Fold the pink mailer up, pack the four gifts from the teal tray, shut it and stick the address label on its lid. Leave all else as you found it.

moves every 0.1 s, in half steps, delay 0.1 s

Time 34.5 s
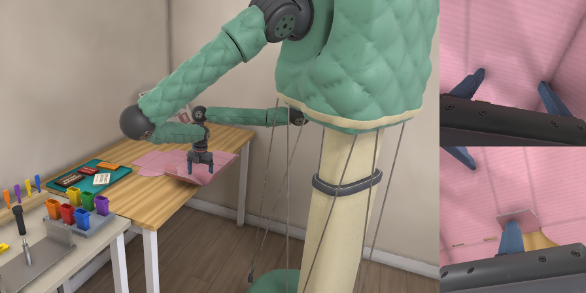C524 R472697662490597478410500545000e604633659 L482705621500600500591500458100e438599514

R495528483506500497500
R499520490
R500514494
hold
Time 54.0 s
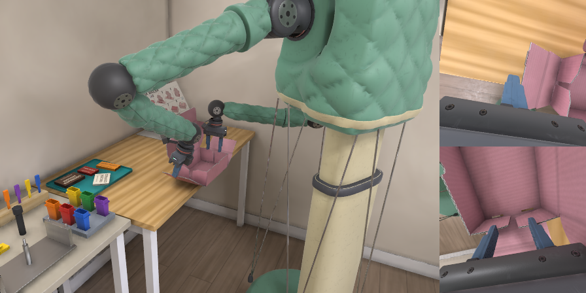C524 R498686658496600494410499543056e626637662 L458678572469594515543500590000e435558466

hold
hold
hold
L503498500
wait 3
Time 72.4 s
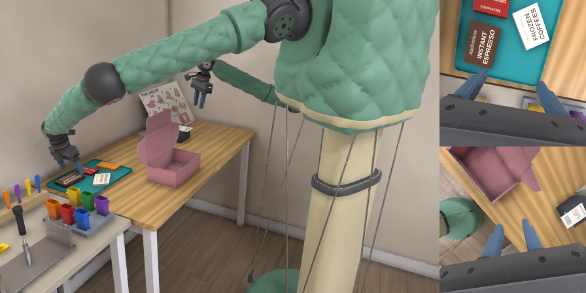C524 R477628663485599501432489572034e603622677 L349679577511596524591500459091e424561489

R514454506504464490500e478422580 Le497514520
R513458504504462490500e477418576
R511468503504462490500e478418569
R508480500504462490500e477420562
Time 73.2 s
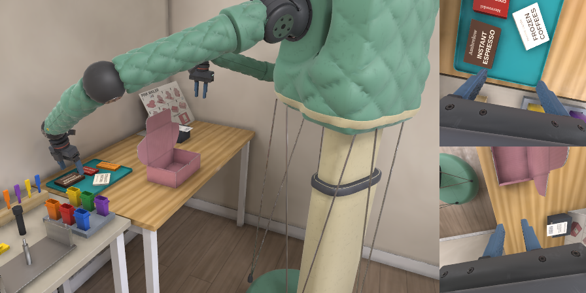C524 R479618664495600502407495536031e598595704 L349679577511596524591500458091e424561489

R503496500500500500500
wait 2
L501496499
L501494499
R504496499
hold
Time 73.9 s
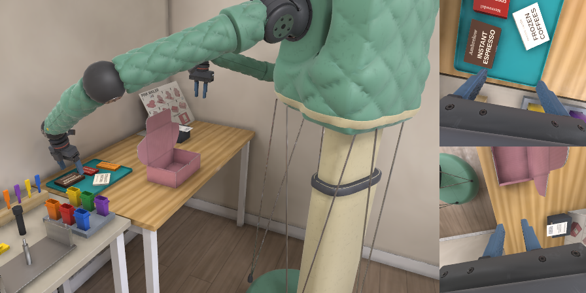C524 R479618664495600502407495536031e598595704 L349679577511596524591500459091e424561489

hold
B501501499
B505504497
B512509493
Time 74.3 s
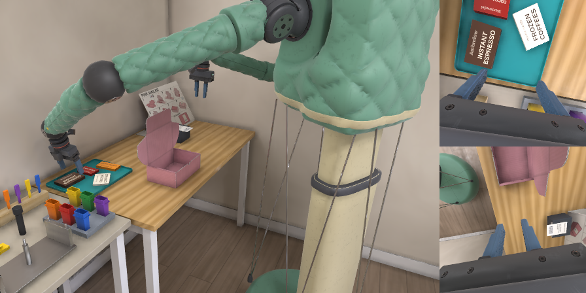C524 R479618665495600502407495536031e598595704 L349679578511596524591500458091e424561489

B519514488
B525517485
B526518485
B524517486
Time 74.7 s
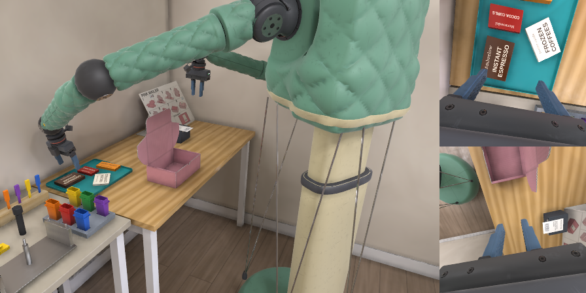C524 R475618671495600502408495539031e594595707 L342679588512596524590500456091e414562499

B517512490
B510507494
hold
hold
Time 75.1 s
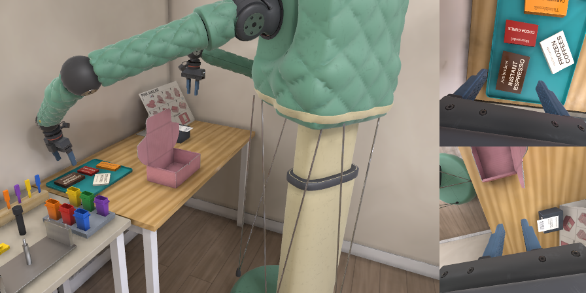C524 R468619679496600502409496542031e591595711 L334680600513596523588499453091e404560506

hold
hold
hold
hold
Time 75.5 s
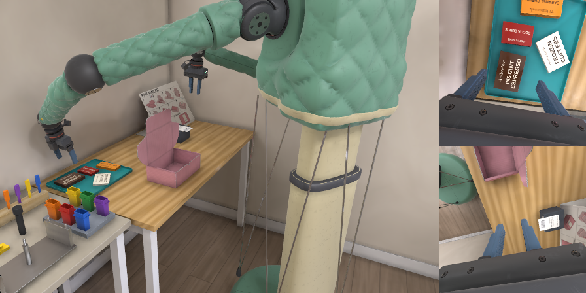C524 R471617678495600502409495542031e591595711 L335678599512596523588500453091e404560506

hold
hold
hold
hold
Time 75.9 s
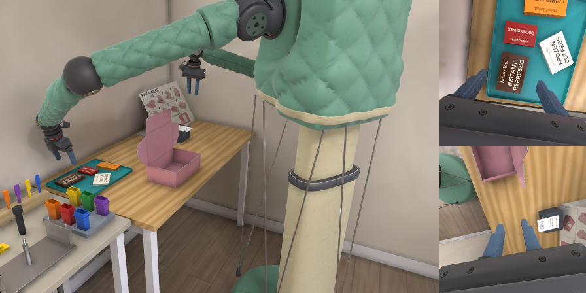C524 R469618679496600502409495542031e590595710 L334679600513596523588499453091e404561507

L506530497
L506572497
L509596497
L506588494499502501500
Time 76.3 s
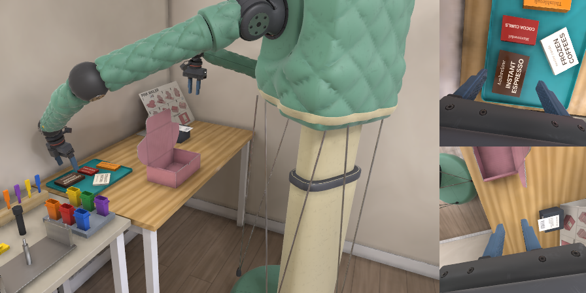C524 R470618678495600502409495542031e591595710 L335688599513596523588500453091e405566510

L506570494
L506550494500500503500
L504522496
hold
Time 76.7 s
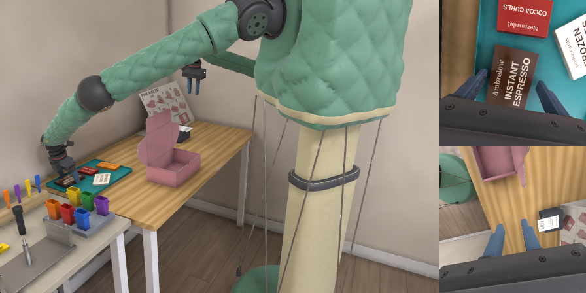C524 R469618679496600502409495542031e590595710 L335702599513597523588500452091e408576515

L503496500
L503498500500500500497
hold
L501496499
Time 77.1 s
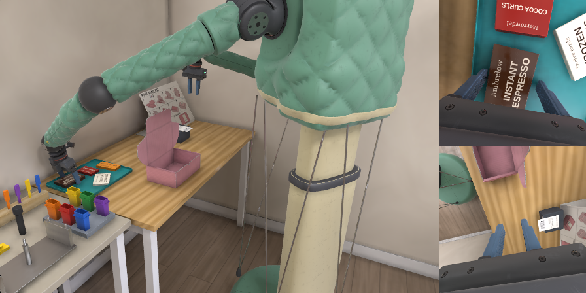C524 R470618678495600502409495542031e590595710 L336703599512597523588500452089e408577516

L501494499499500501497
hold
L503494500500500500497
hold
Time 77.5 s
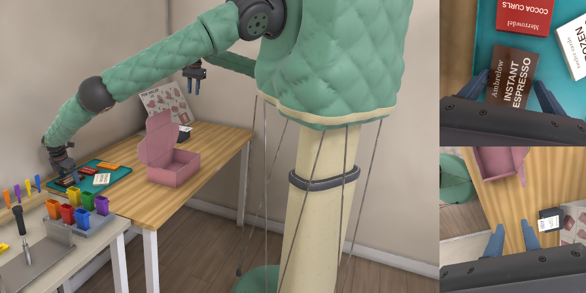C524 R470618678495600502409495542031e590595710 L336703599512597522588500452082e408577516

L503496497500500500497
hold
L501496499501500501497
L503494500
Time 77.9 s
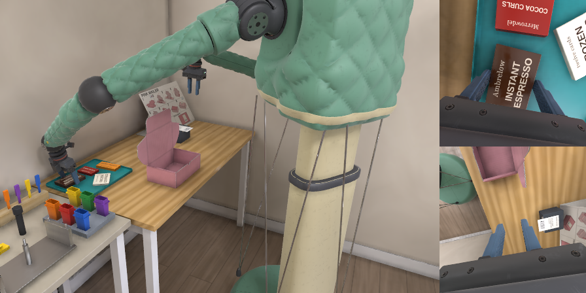C524 R470618678495600502409495542031e590595710 L336703599512597523588500452076e408577516

L504494499500500500497
hold
L503496500500500500497
hold
hold
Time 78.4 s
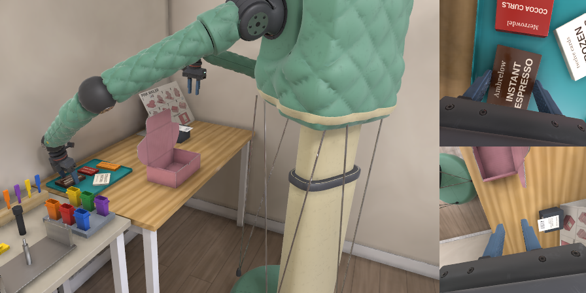C524 R470618678495600502409495542031e590595710 L336703599512597523588500452074e408577516

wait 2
L501460499
L507430496500498500500e486462483
L540428483499488501500
L581448471500480500500
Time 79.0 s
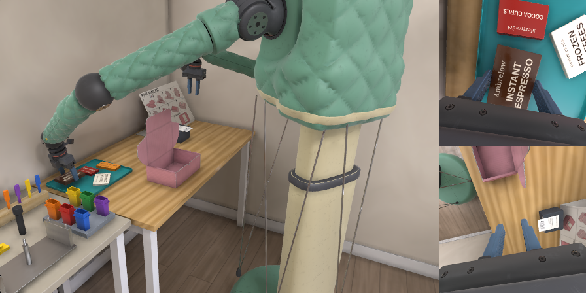C524 R469618678496600502409495542031e590595710 L336697599512597523588500453074e407572512

L604460460500474500500
L604464457501472499500
L601470457501472499500
L602472456501472499500
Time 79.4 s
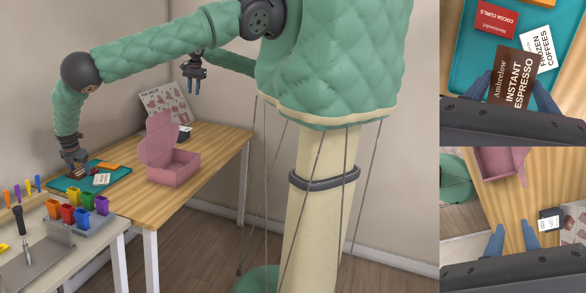C524 R470618678495600502409495542031e590595710 L354688592508597524595501468074e405554497

L601472454500472500500
L602472453500470500500
L602472450500470500500
L601472451501470499500
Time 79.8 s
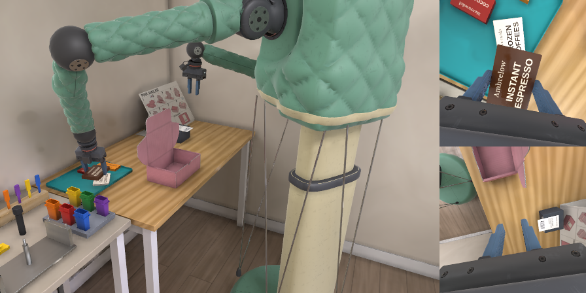C524 R470618679496600502409495542031e590595710 L374683583502597526599501488074e405537488

L599470453500468497500
L598470457499468499500
L597470461500468500500
L598468463500468500500
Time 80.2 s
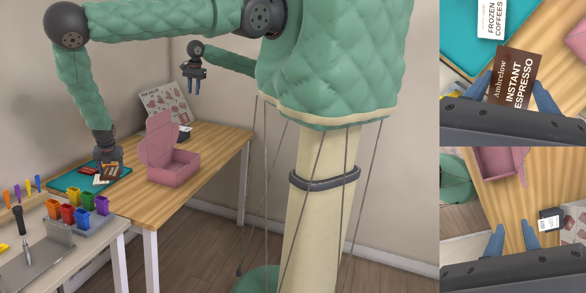C524 R470618678495600502409495542031e590595710 L391679574498597526600500508074e405522485

L598466471501466499500
L602464476500464500500
L601464488500462500500
L600462500500460500500
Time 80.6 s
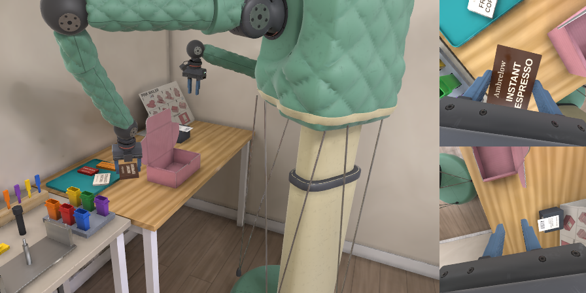C524 R470618678495600502409495542031e590595710 L413672567491597524594500534074e406514484

L595468519499462499500
L593474538499462499500
L586480559500464500500
L578486574500466500500
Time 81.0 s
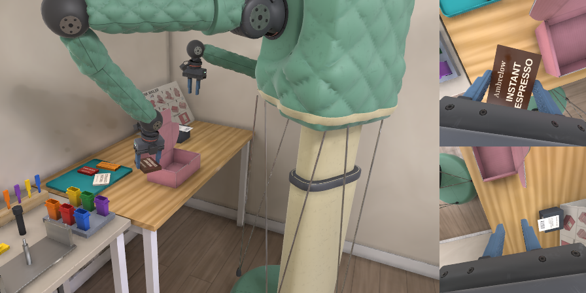C524 R470618678495600502409495542031e590595710 L430666570485597521583501556074e406518484

L568496587500468500500
L558504594500470500500e502632537
L550510599501474501500
L541514602501478501500
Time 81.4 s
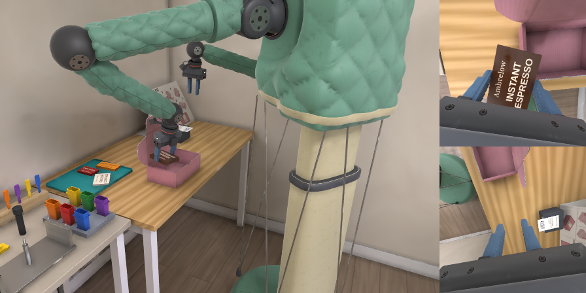C524 R470618678496600502409495542031e590595710 L445664585481597517567501574074e406542488

L539520602500480500500
L534522606500482500500
L530528605500482500500
L527530605501484501500
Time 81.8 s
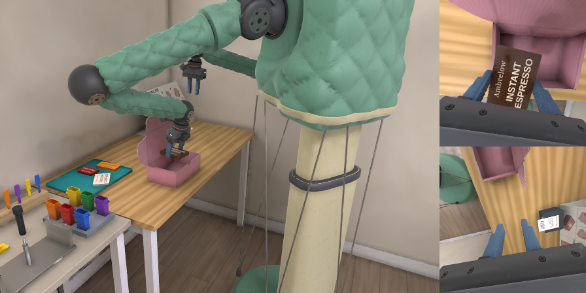C524 R470618678495600502409495542031e590595710 L454669609478597513553501585074e410569500

L523530601501486501500
L523532601500486500500e532592589
L516524574500490500500
L508510534
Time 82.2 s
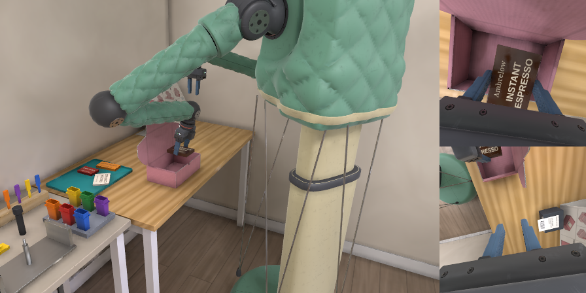C524 R470618678495600502409495542031e590595710 L458675628477597511545500589074e416591517

hold
hold
hold
hold
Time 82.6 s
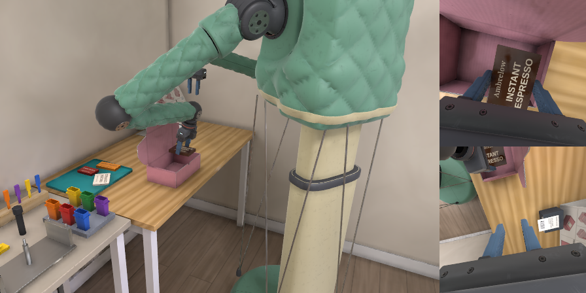C524 R470618678495600502409495542031e590595710 L459678635477597510542501591074e417594520

hold
L503498500
hold
L503498497
